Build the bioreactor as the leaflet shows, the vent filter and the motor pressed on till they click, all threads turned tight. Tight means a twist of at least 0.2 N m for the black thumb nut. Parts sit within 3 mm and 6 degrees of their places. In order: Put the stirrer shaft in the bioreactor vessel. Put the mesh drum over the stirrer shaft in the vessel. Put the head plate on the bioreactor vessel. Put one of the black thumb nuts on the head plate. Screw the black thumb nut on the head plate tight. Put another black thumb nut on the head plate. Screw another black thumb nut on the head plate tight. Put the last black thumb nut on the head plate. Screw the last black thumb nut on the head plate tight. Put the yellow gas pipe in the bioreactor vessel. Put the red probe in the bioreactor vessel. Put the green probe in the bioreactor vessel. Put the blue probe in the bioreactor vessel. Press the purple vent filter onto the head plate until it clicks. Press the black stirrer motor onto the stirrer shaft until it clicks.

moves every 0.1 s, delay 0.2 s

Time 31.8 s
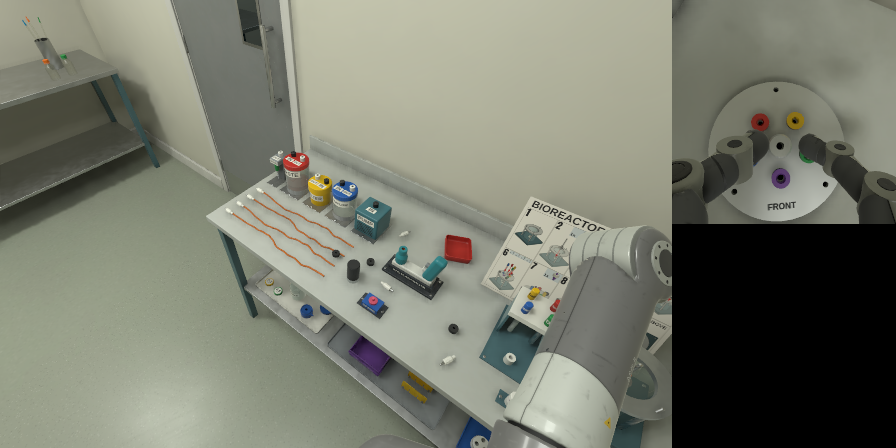C544 R723697311548585478467494406025t500475676i530625656m500523678r470625656e600596323

hold
R500501502
hold
hold
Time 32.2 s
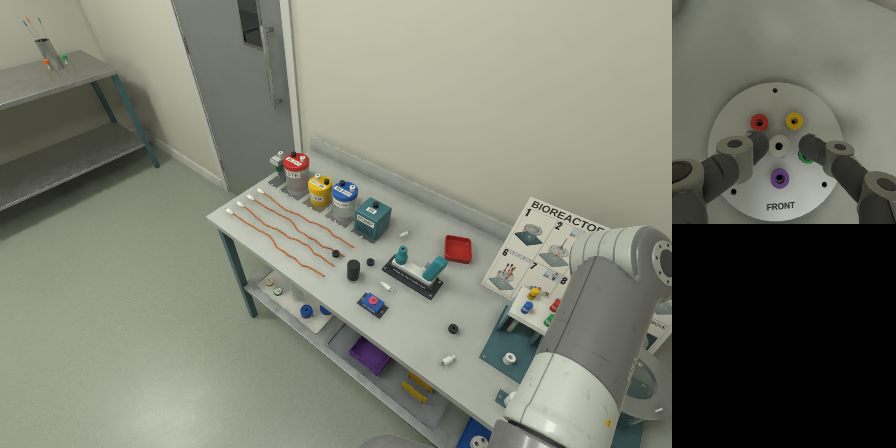C544 R724696311548585478467494406025t500475676i530625656m500523678r470625656e600596325

hold
R500510500t500496500m500504500
R500520500t500492500m500507500
R500527500t500493500
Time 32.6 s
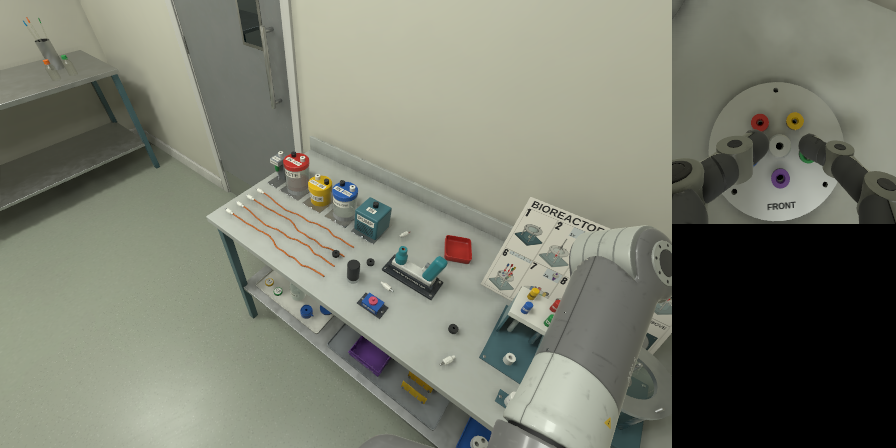C544 R724697311549585478467495406025t500475676i530625656m500523678r470625656e600596325

R500527500m500504500
R500522500
R500515500
R499508500
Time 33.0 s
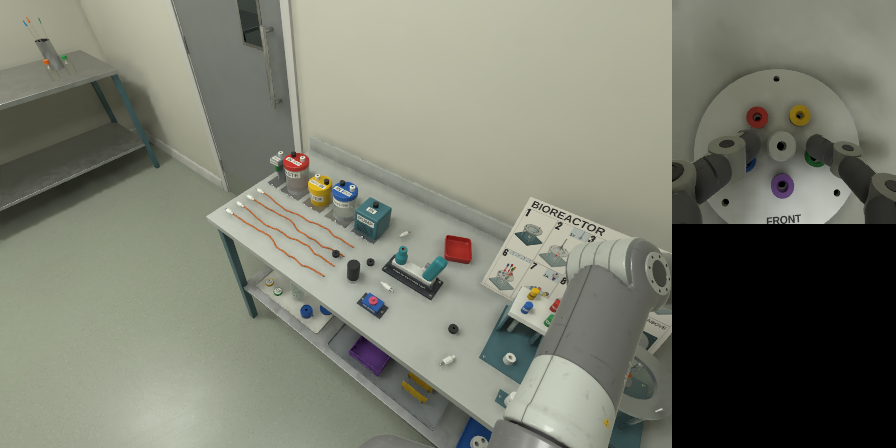C544 R724708311548585478467494406039t500468676i530625656m500530678r470625656e602603325

hold
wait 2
R500501500t500504500m500496500
R500501499t500511500m500489500
Rt500509498i500497503m500486496r500497503
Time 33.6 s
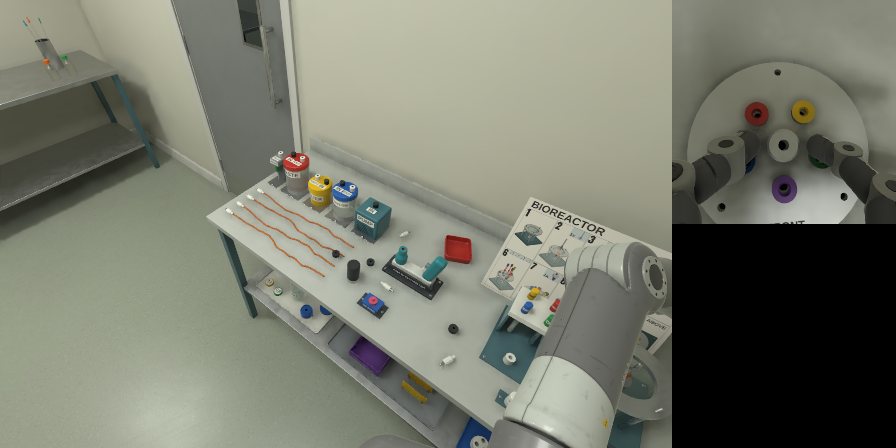C544 R724711311549585478467495406039t500468676i530625656m500530678r470625656e603605325

Rt500502500i500499500m500498500r500499500
R500500500t500504499m500495499
Rt500518494i500497502m500475490r500497502
Rt500530486i500497503m500456476r500497503
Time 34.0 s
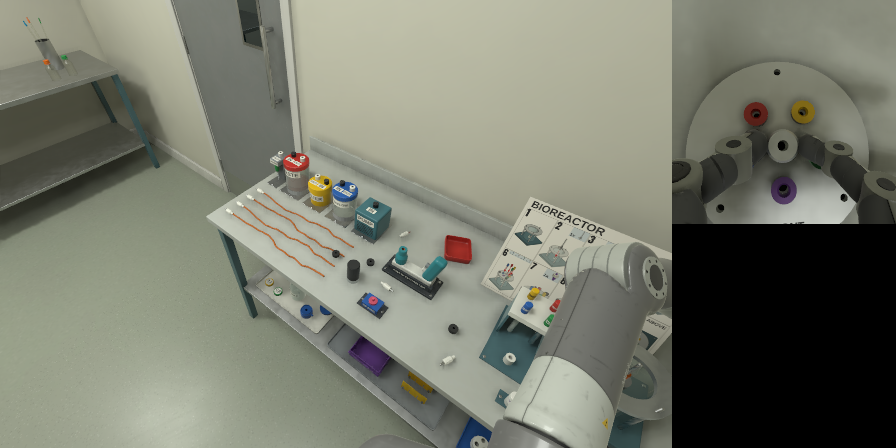C544 R724712311549585478467495406025t500474675i530624658m500522677r470624658e603606325

Rt500535482i500495504m500451469r500495504
Rt500532484i500494504m500454472r500494504
R500499500t500530486i500493505m500455474r500493505
Rt500529487i500492505m500457476r500492505
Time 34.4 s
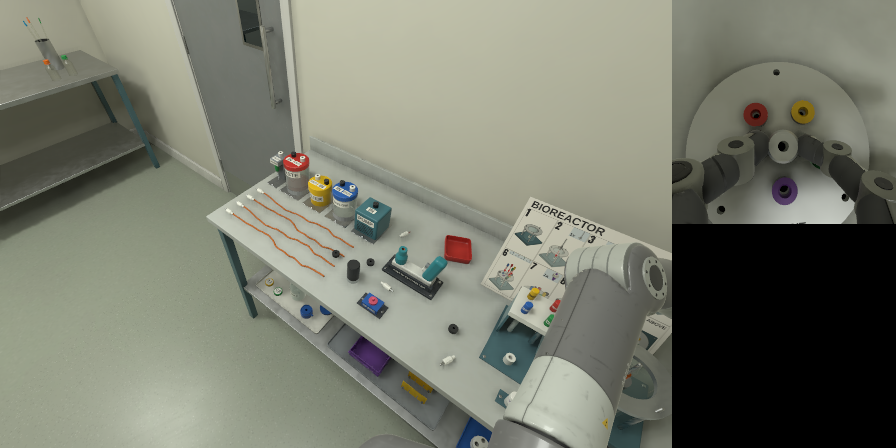C544 R724712311548585478467495406020t500476675i530617664m500520677r470617664e603606325

Rt500528487i500492505r500492505
Ri500493504m500458477r500493504
R500498500t500528488i500493504r500493504
Rt500527488i500494503r500494503
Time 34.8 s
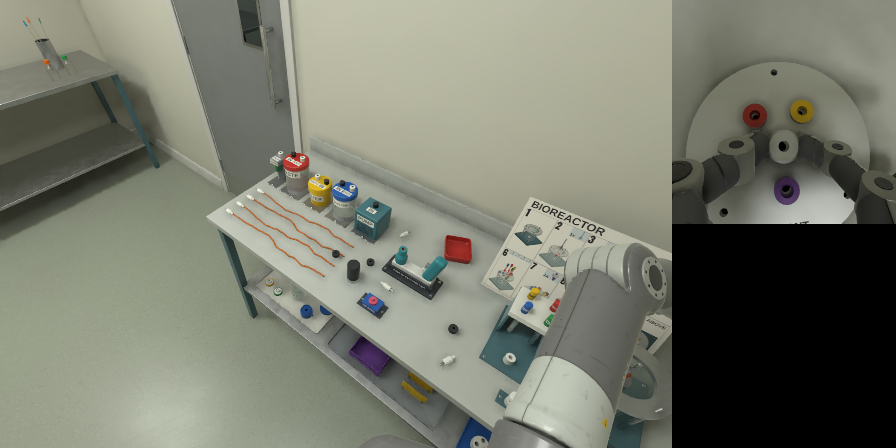C544 R724712311548585478467494406020t500477675i530607670m500520677r470607670e603606325

Ri500495502m500459477r500495502
Ri500496502m500459478r500496502
Ri500496502r500496502
Ri500516491r500516491
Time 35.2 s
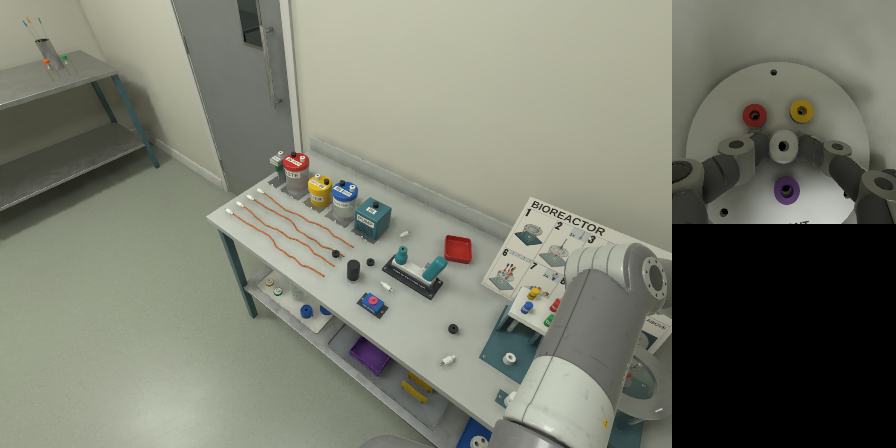C544 R724712311548585478467494406020t500477675i530599675m500520677r470599675e603606325

Ri500521487r500521487
Ri500521486r500521486
Ri500515488r500515488
Ri500510491r500510491
hold
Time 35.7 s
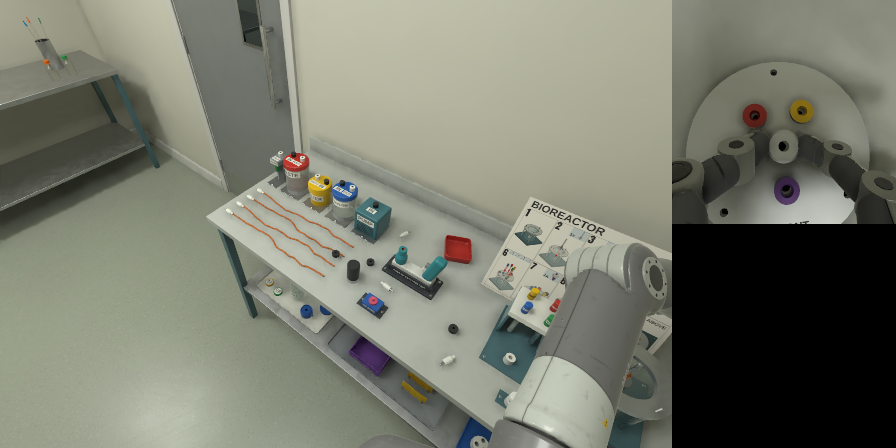C544 R724712311548585478467494406020t500477675i530616664m500520677r470616664e603606325

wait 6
R499498500
hold
hold
R499496500
R499492500
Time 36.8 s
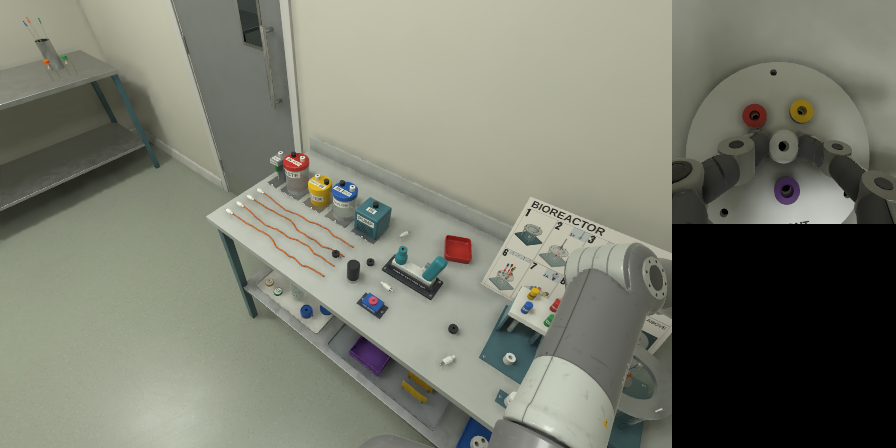C544 R724712311548585478467494406020t500477675i530623659m500520677r470623659e603606325

R499484500500499500500
R498475500500497500500
R493463501500494500500
R487456501500490500500
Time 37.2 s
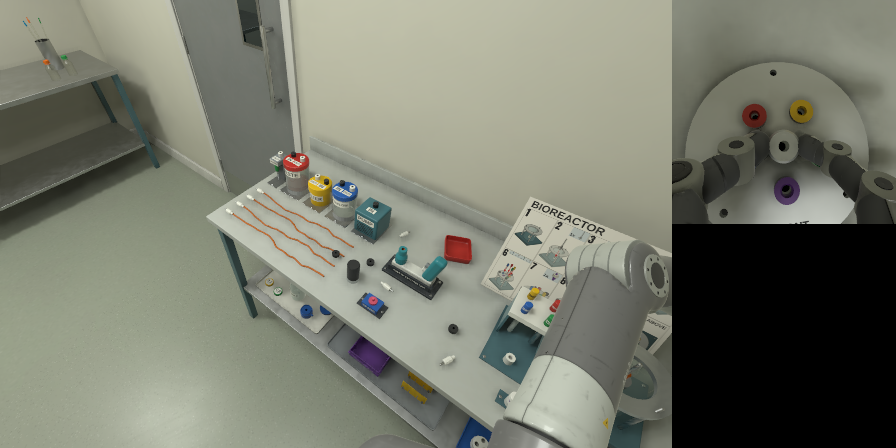C544 R723709311548585478467494406020t500477675i530623659m500520677r470623659e602603325

R480454502501487500500
R474456501500485500500
R471459502500484500500
R468461503500483501500
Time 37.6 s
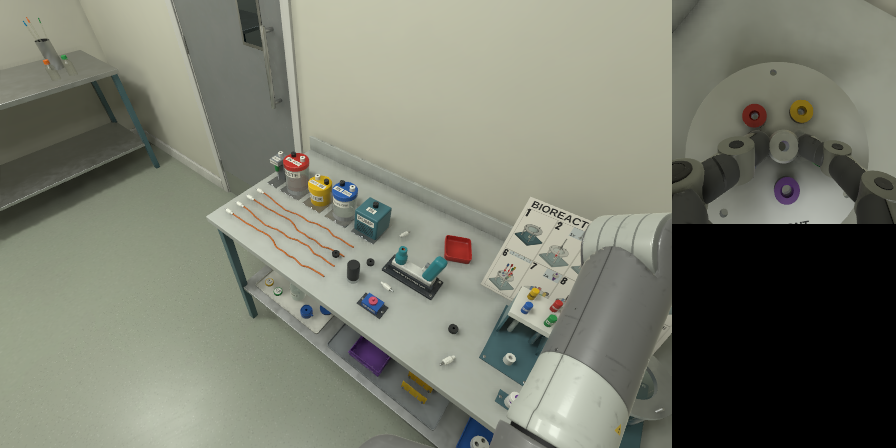C544 R718692311551585486482495402020t500477675i530623659m500520677r470623659e597583321

R465463502500482501500
R464465502500482501500
R462467503500481501500
R461469504500481501500
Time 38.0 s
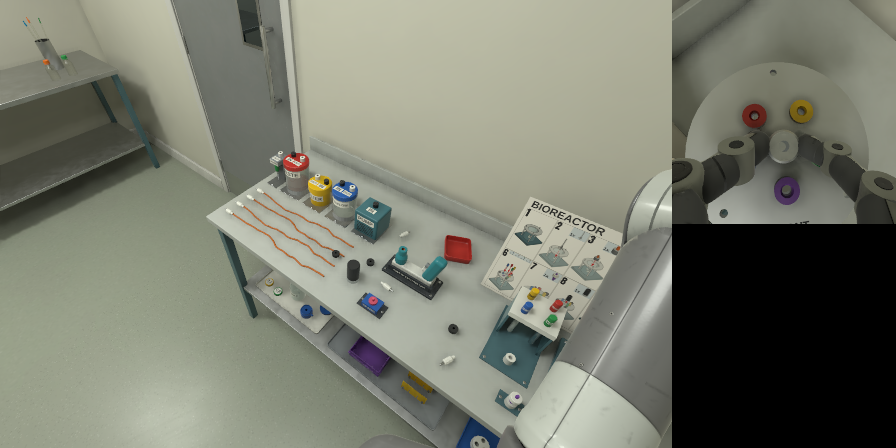C544 R704675313554584500508495400020t500477675i530623659m500520677r470623659e588557307

R460472504500482501500
R458474504500482501500
R456477505501482501500
R456480504501483501500
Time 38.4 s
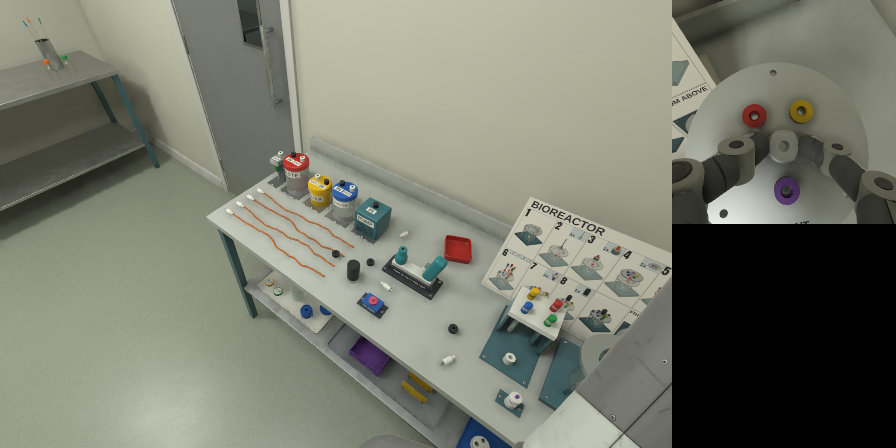C544 R687661315551585515536494407020t500477675i530623659m500520677r470623659e578539287

R455485504500484501500
R456492505500486501500
R465504504500489501500
R476514503501492501500
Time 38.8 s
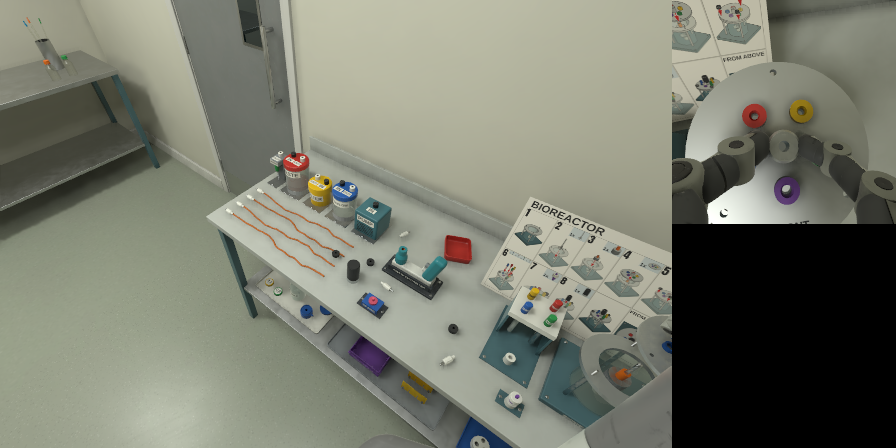C544 R667653317546584528560494420020t500477675i530623659m500520677r470623659e566530269

R488520502501495501500
R496521501500497501500
R499513500
hold
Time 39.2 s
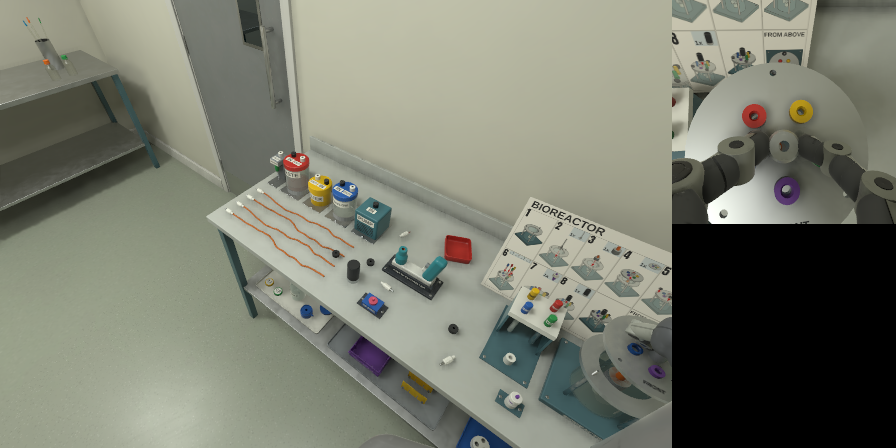C544 R656658319542584534570494428020t500477675i530623659m500520677r470623659e565529264

R499498499
hold
hold
hold
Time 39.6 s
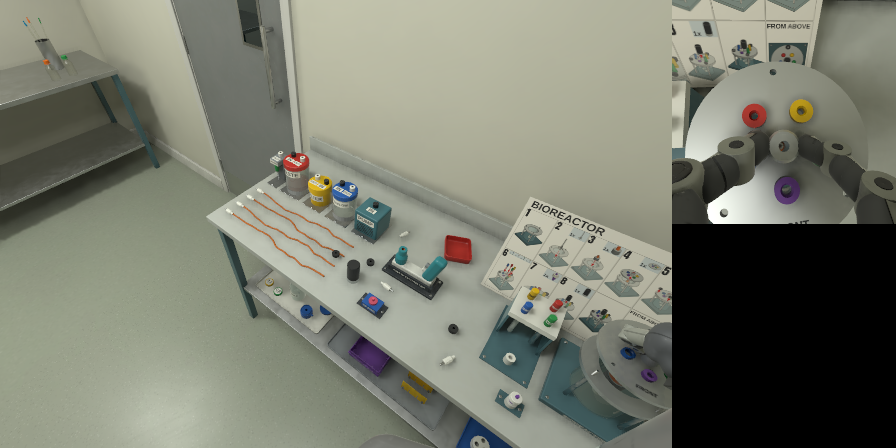C544 R655662319541585534571494429020t500477675i530623659m500520677r470623659e569530264

R500499499
R500500499
hold
hold
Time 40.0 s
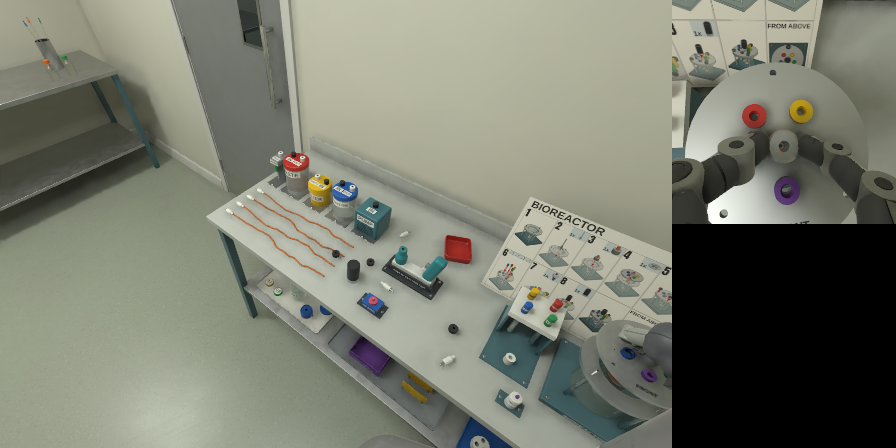C544 R655662319541585534571495429020t500477675i530623659m500520677r470623659e569530264

hold
R499503500500504499500
R498506501499507498500
R498507501
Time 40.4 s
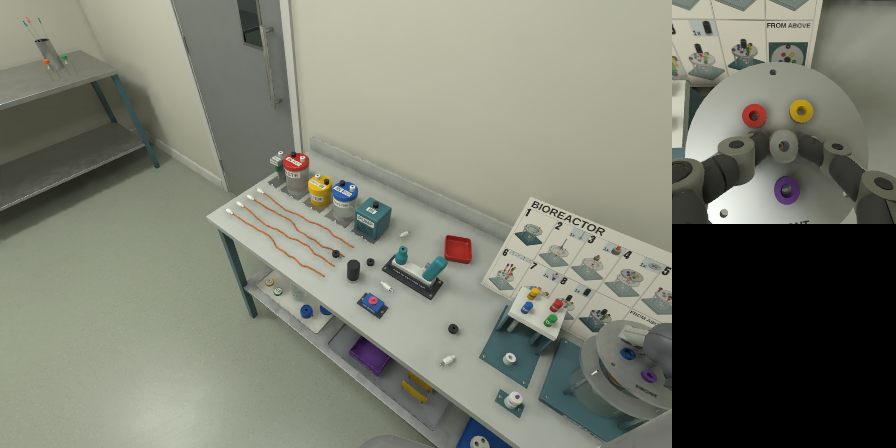C544 R655662319541585534571495429020t500477675i530623659m500520677r470623659e569530264

R499506501
R500507498
R499508499
R499508499
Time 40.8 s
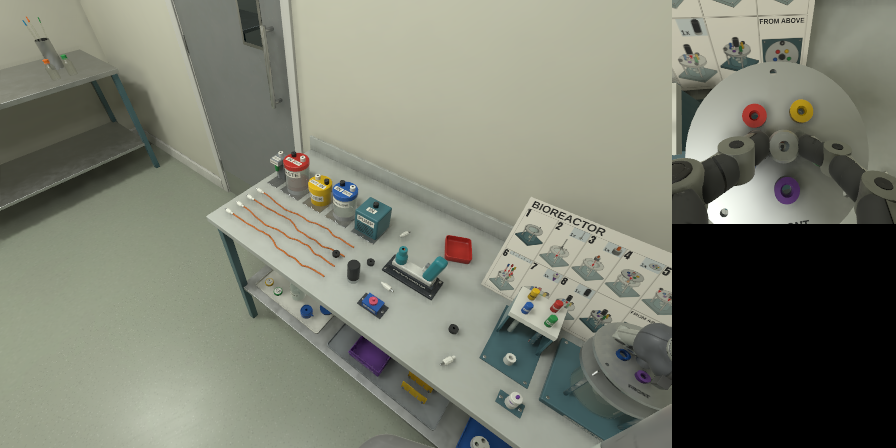C544 R655665319544584530566493425020t500477675i530623659m500520677r470623659e571530266

R500506499
R499505500
R499504500
R499503500
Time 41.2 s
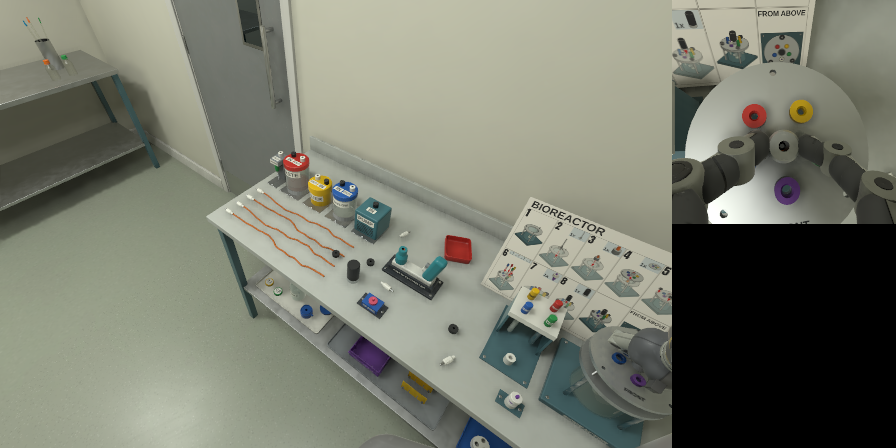C544 R655670319544584531566493425020t500477675i530623659m500520677r470623659e579532261

R500503500
R499504500
R500505499
R499506499
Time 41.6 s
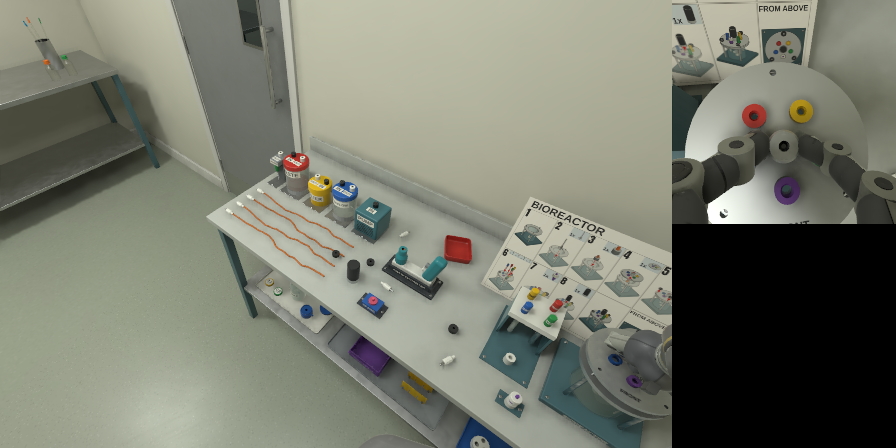C544 R655672319544584531566493425020t500477675i530623659m500520677r470623659e581533260

R499507500
R500506500
R499504500
R499501499
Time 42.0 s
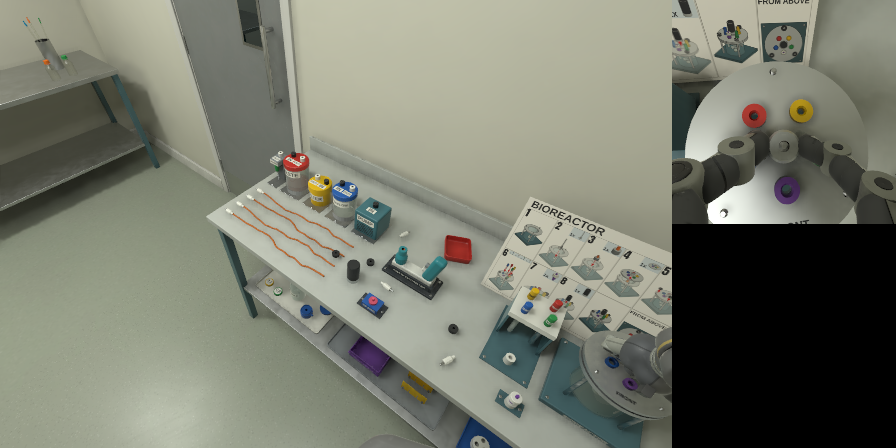C544 R655675319544584531566493425020t500477675i530623659m500520677r470623659e586535258

hold
hold
R500499500
R500501500t500521492i500503497m500468485r500503497
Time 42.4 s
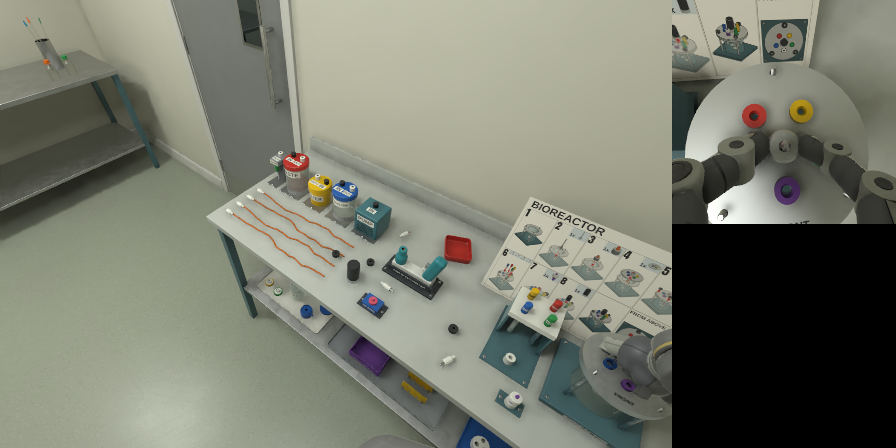C544 R655677319544584531566493425020t500477675i530623659m500520677r470623659e588536257

R500500500t500507498i500501499m500488496r500501499
Rt500499500i500501500m500501500r500501500
R500499500t500498500m500502500
R500497500t500497500i500501499m500502500r500501499
R500489500t500496500i500500501m500503500r500500501
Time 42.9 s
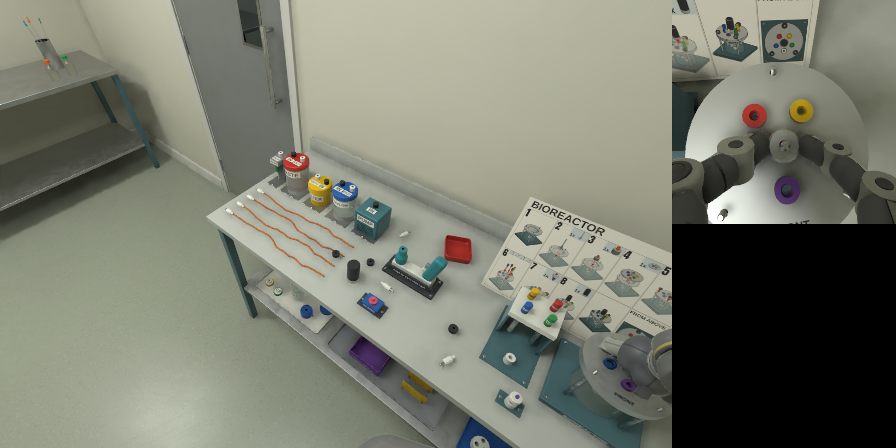C544 R655677319544584531566493425023t500476675i530622660m500522678r470622660e588536257

R499481500t500494500i500501499m500506500r500501499
R497478499500499500500i500501499r500501499
R496480498500497501500t500497501
R490479500499494501500i500504496r500504496
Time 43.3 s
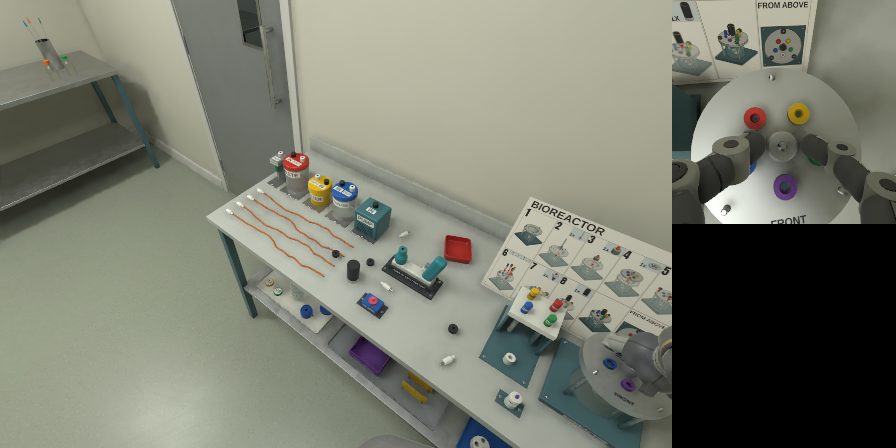C544 R655672319544584531566493425031t500471675i530623659m500526678r470623659e581533259

R477475505498489502500
R463474512498483502500
R453478520497479503500i500505496r500505496
R450487526496476504500i500503497r500503497
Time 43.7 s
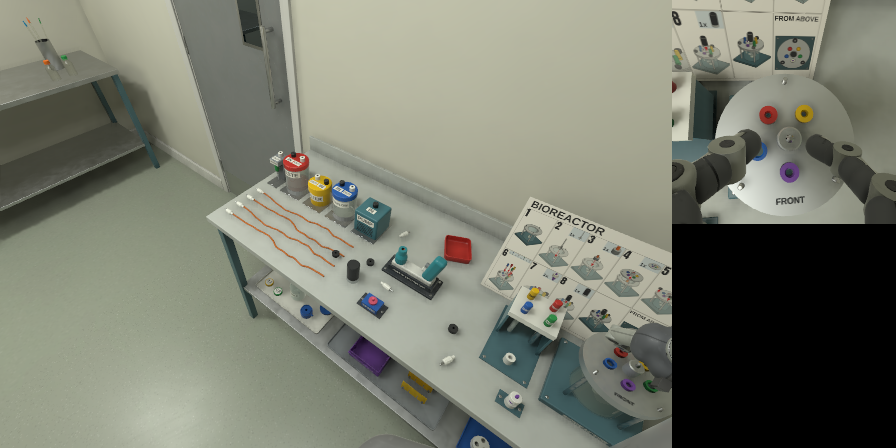C544 R650662320540585534573493432038t500468676i530621660m500529678r470621660e566529263

R449494532495473503500i500503497r500503497
R449498535495471503500i500501499
R450501536494470503500
R451504536494469502500
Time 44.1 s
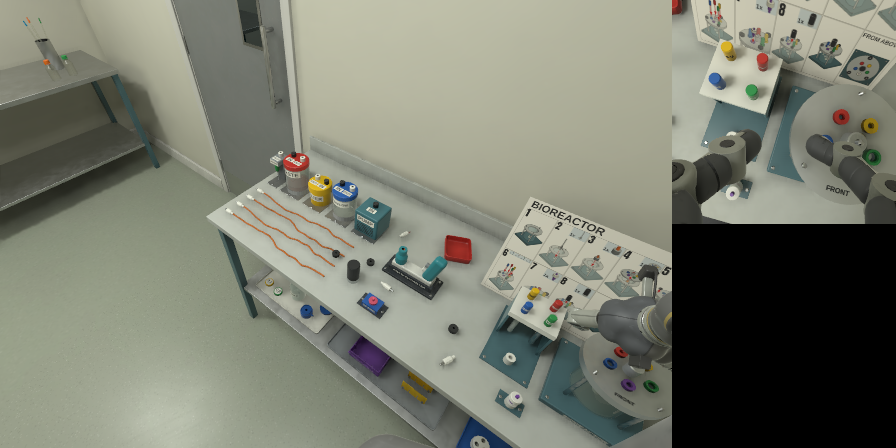C544 R625655333520589541594493468038t500468676i530624657m500529678r470624657e555526259

R450506538494468502500
R451507538494467501500
R452509538494466500500e517507525
R452511539494466499500e519510529
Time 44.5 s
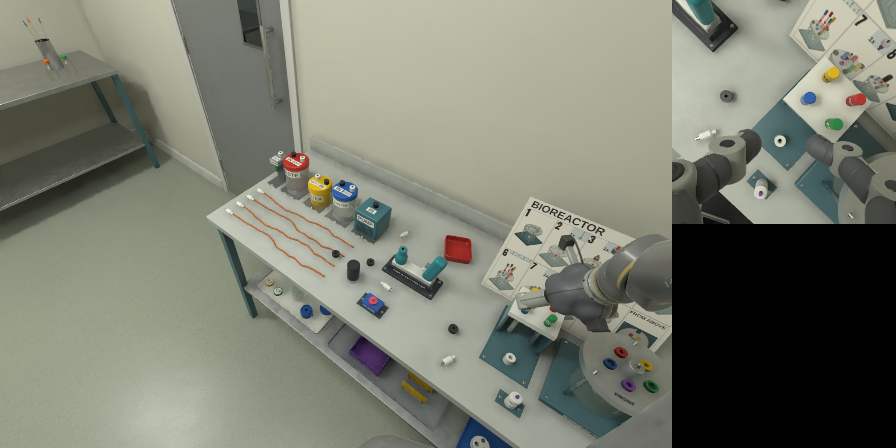C544 R605656348502593538599494510038t500468676i530625657m500529678r470625657e557527264

R453512539494466498500
R453513539495466498500
R453514539495466497500
R454516540496467496500
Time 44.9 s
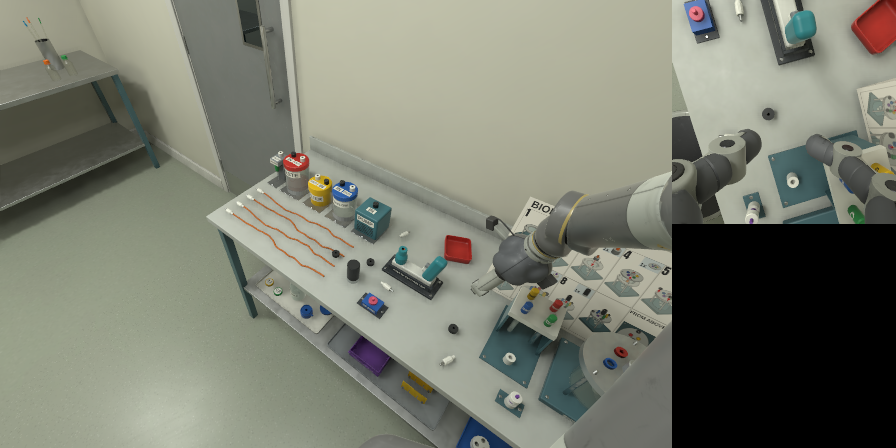C544 R584661364487596524581496559038t500468676i530625657m500529678r470625657e564531277

R454517540497467495500
R454519539498468495500
R455520539498469495500
R456522539499469494500
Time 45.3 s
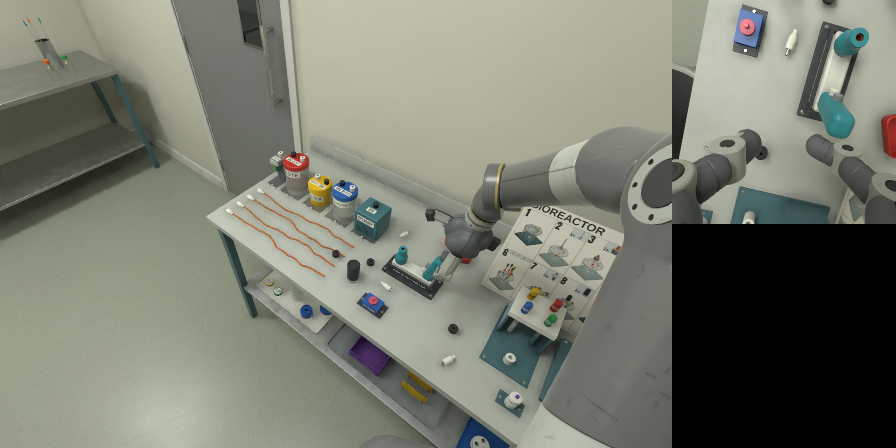C544 R563668382484598509540498592038t500468676i530625657m500529678r470625657e567540297

R458525540500470494500
R460528539501472495500
R463531538502474495500
R467534536502477496500
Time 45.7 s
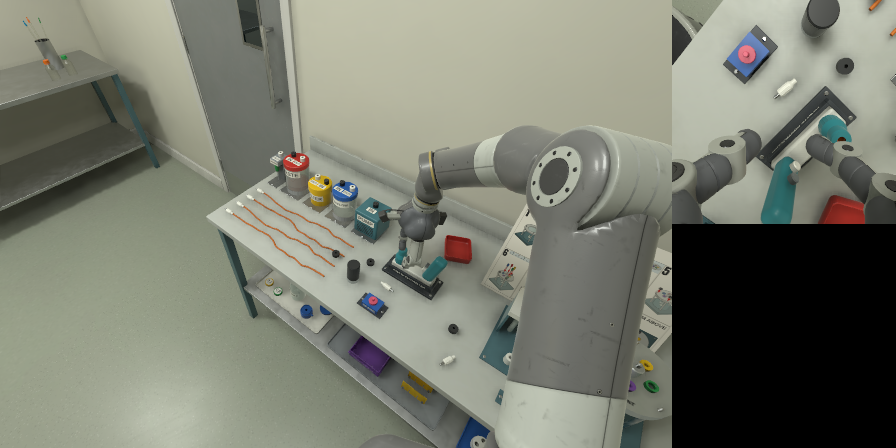C544 R544678399490600499492500600038t500468676i530625657m500529678r470625657e562555318

R473538533502479496500
R483538528502482497500
R494533519502487498500
R501523511503493499500
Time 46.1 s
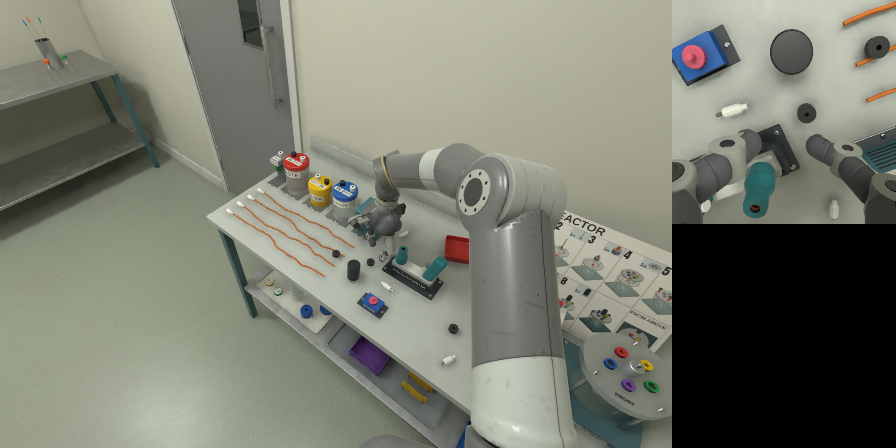C544 R528696417498600498453501588038t500468676i530625657m500529678r470625657e550579337

R502510504
R501501501501500500500
hold
hold
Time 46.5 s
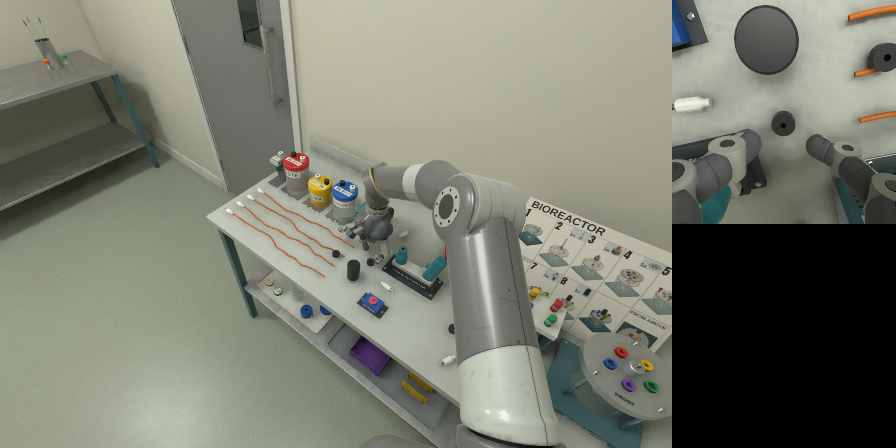C544 R527704421500600499444501583038t500468676i530625657m500529678r470625657e549584339

R501507499
R500514499
R500519500
R500520500
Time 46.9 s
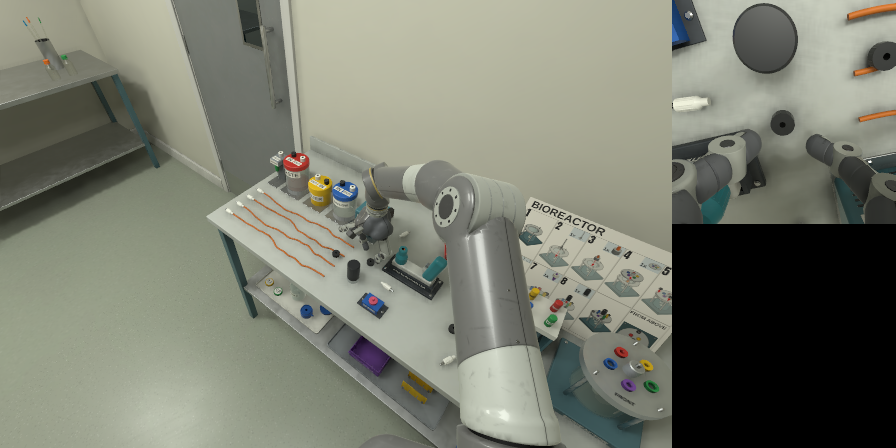C544 R527706421500600500444500583038t500468676i530625657m500529678r470625657e549586340

R501516500
R501511500
R500505500
hold
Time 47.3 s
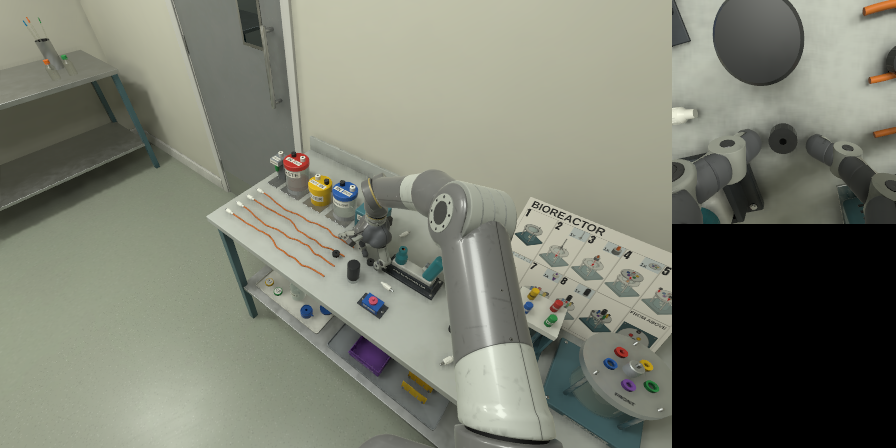C544 R527713421500600499444501583038t500468676i530625657m500529678r470625657e549590342

hold
hold
R501501500t500505500m500496500
hold
Rt500505500m500495500
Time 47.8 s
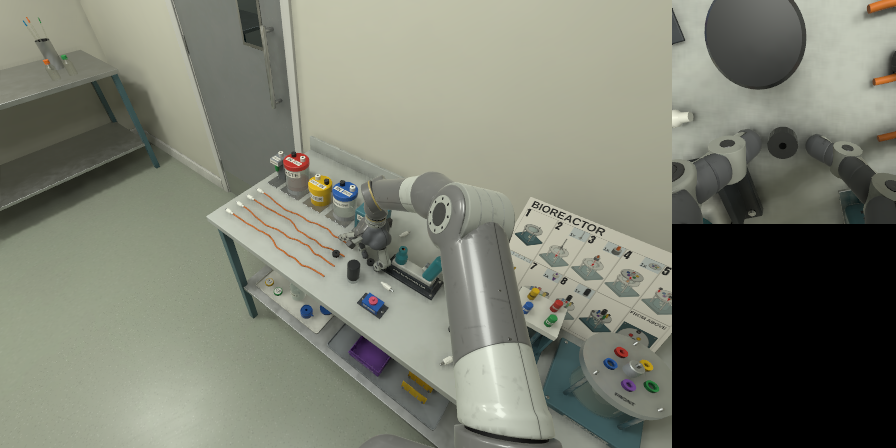C544 R527715421500600500445500583038t500468676i530625657m500529678r470625657e549591342

Rt500505500m500495500
Rt500505500m500496500
Rt500507498i500499501m500491497r500499501
Rt500520492i500494505m500471487r500494506
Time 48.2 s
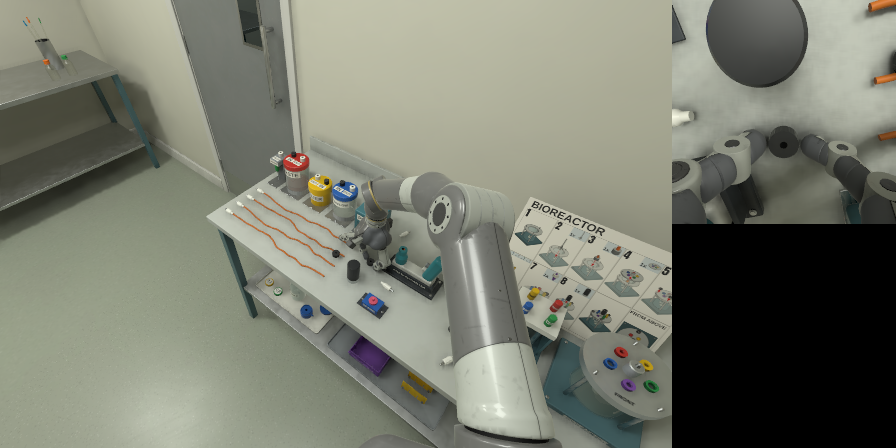C544 R527715421500600500445501583027t500474676i530625657m500523678r470625657e549591342

Ri500493506m500472488r500493506
Rt500516494i500493506m500478491r500493506
Rt500509497i500492506m500487496r500492506
Rt500507498i500508493m500490497r500508493
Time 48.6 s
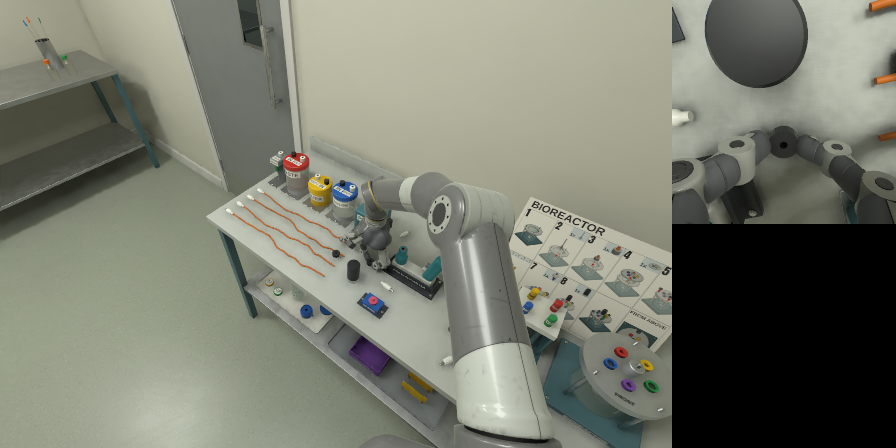C544 R527715421500600500445501583019t500477675i530619661m500520677r470619662e549591342

hold
hold
Rt500507498
hold
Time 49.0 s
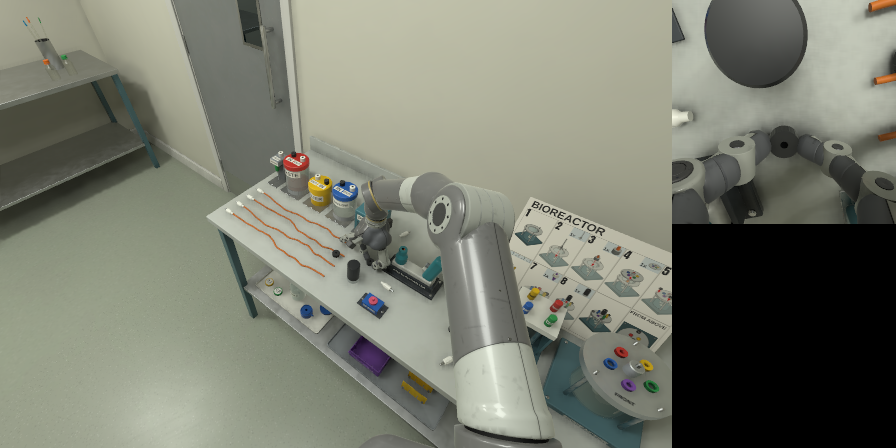C544 R527715421500600500445500583020t500477675i530623659m500521677r470623659e549591342

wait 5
R500498499
R500493499
R500482500500498500500
R501471500500497500500
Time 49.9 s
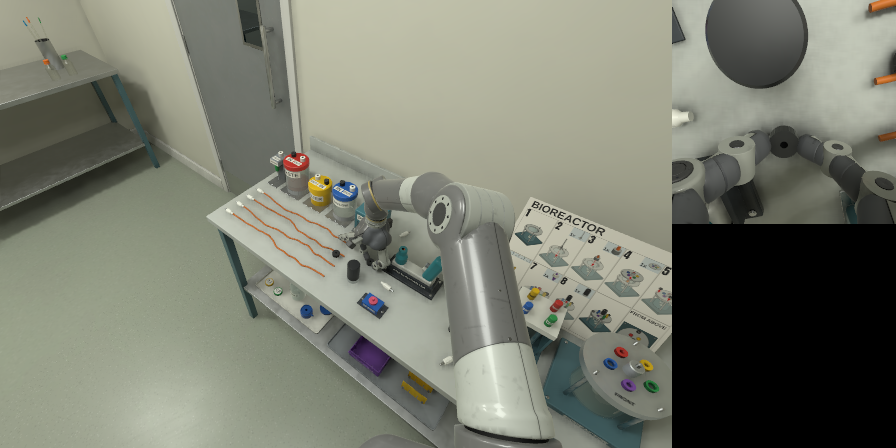C544 R527714421500600500444501583021t500477675i530626655m500520677r470626656e549590342

R503458499500495500500
R505449497500492500500
R508444495500491500500
R512443492499490500500
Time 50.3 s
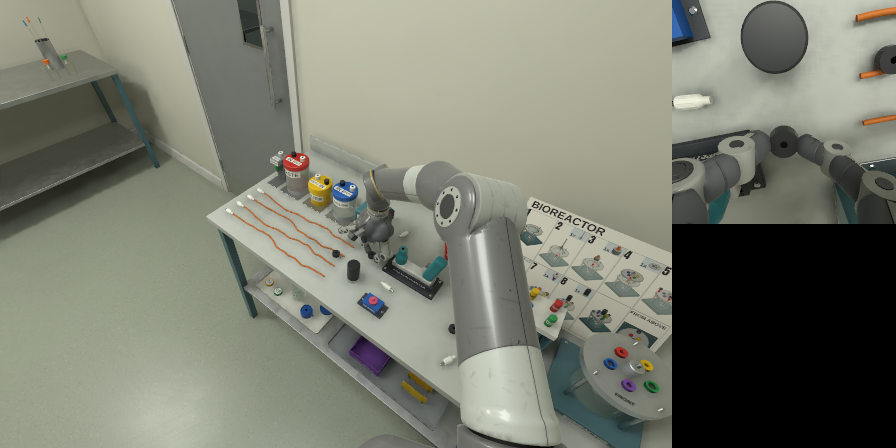C544 R528699420500600500439500579021t500477675i530626655m500520677r470626656e551579337

R517444490499489500500e516469479
R522446487499488500500e518470477
R528450483499488500500e516470474
R532454480499487500500
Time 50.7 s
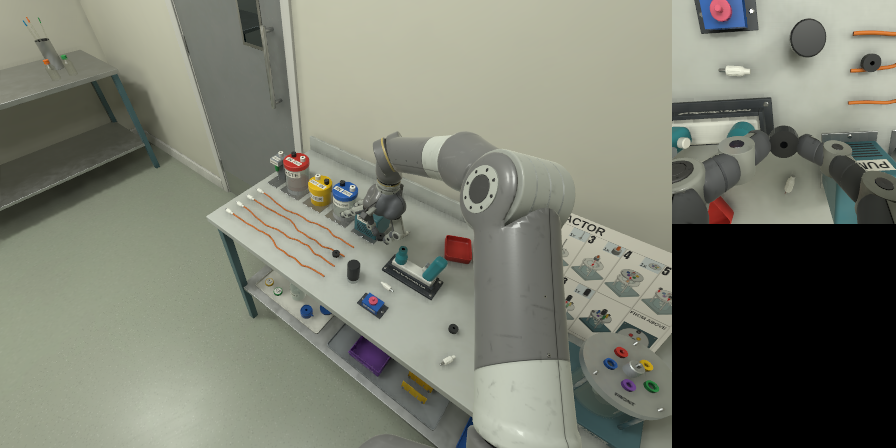C544 R533678417500600501429500570021t500477675i530626655m500520677r470626656e555567330

R537459477499487500500
R541464476499487500500
R544470473499486500500
R547476472499486500500
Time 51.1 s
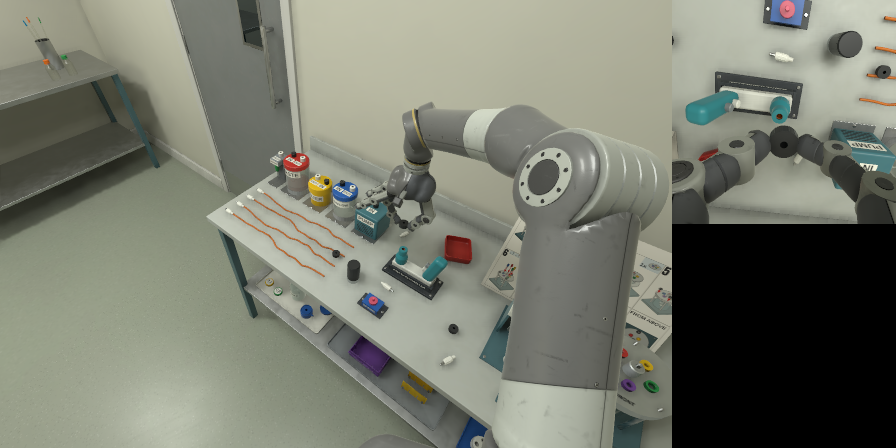C544 R547657409500600501416500554021t500477675i530626655m500520677r470626656e562554317

R549481471499485500500
R551486470499485500500
R551491469499486500500
R551494469499486500500
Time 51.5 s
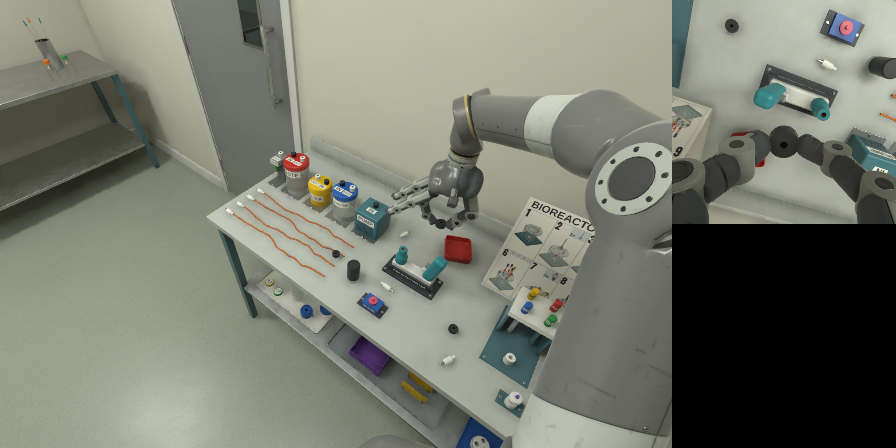C544 R570645395500600501405500531021t500477675i530626655m500520677r470626656e571543299

R551497469499485500500
R552501469499485500500
R551503469499486500500
R550506469499486500500
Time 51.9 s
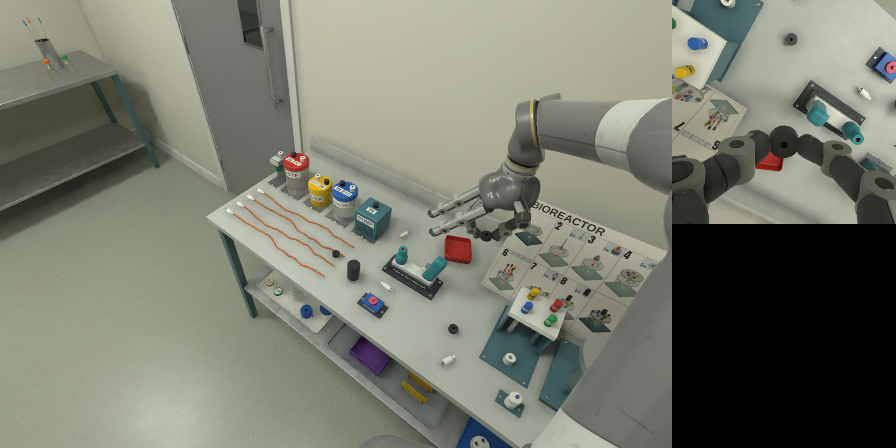C544 R593643381500600501400500509021t500477675i530626655m500520677r470626656e577539288

R550508470499486499500
R551510470500486499500
R550511470500486500500e520505485
R549513470500487500500e522507486
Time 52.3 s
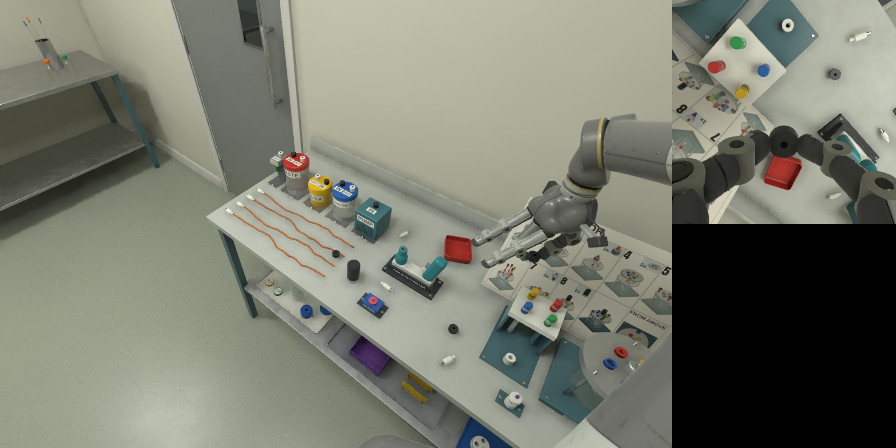C544 R613645369500600500401500489021t500477675i530626655m500520677r470626656e582539283

R549515470500488500500
R549517470500488499500
R548519471500488499500
R546520472500489499500
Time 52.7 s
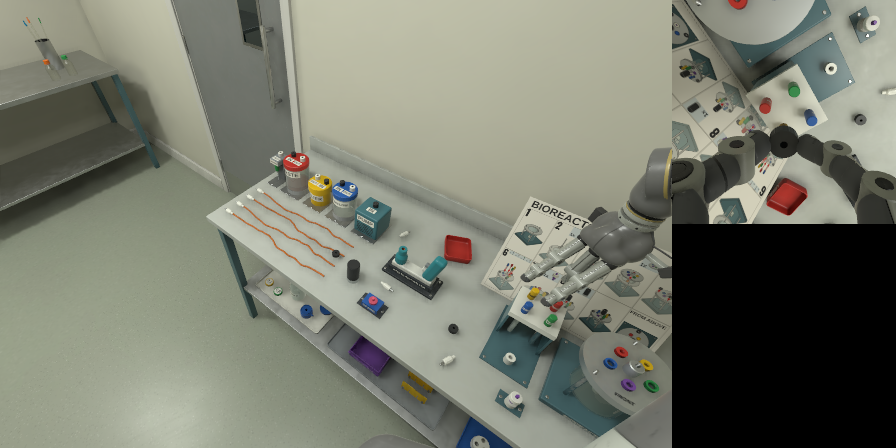C544 R635651355499600500405499469021t500477675i530626655m500520677r470626656e591541276

R541521475499491500500e526515490
R536520478499493500500e534521480
R532520481500494499500e540527470
R528521482500494499500e538531468
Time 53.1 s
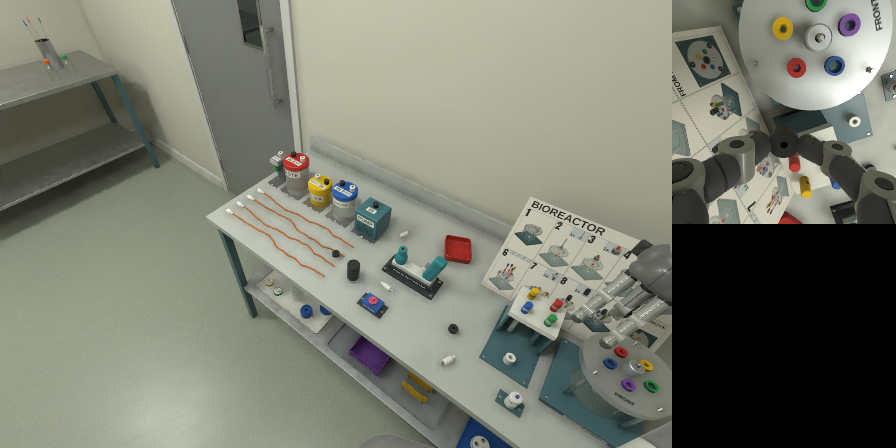C544 R655660343499600500412499453021t500477675i530626655m500520677r470626656e602547272

R520521487500496499500e530528476
R510521495501498500500
R503516499
hold
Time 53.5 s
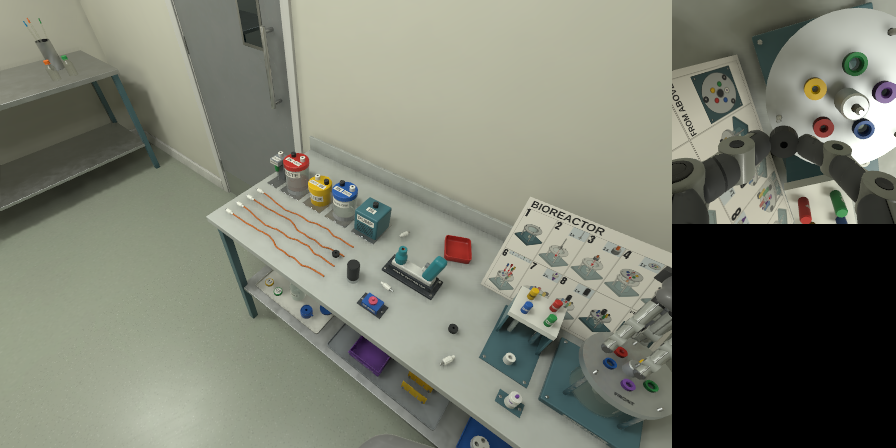C544 R667669335500600500416500445021t500477675i530626655m500520677r470626656e618560260

R499501500
hold
hold
R500501502499500500500
